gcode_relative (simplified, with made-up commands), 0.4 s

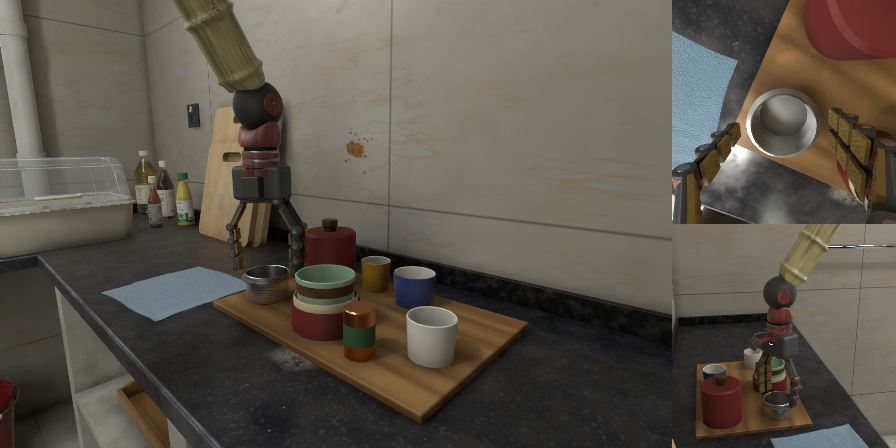R 645 3 73, 1 0 -100, 44 -90 1, 102. Camera 222 -541 281, 73 65 -19, 66 -75 -1

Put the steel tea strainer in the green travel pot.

G91 G1 X-0.5 Y-0.7 Z0.4 A0.0 B0.0 C0.0 S73.4
